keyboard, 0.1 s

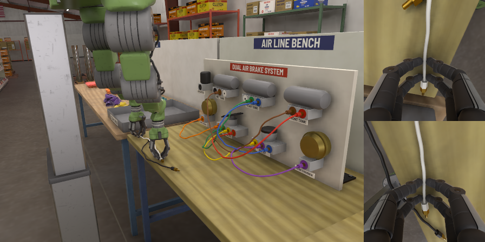R -130 545 1264, 1 100 -1, 98 0 21, 4, tips 19 -10 147, 18 10 147, -18 9 147, -18 -11 147. L -288 545 1595, 0 100 1, -78 1 -63, 5, tips 19 10 146, 18 -10 146, -18 -10 147, -18 11 146. Base. Camera 1360, -1 28 96, 100 4 0

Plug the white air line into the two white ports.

R> r1 x4 thumb 0 1 0 middle 0 -1 0 ring 0 1 0 L> r2 x5 thumb 0 -1 0 index 0 1 0 ring 0 -1 0
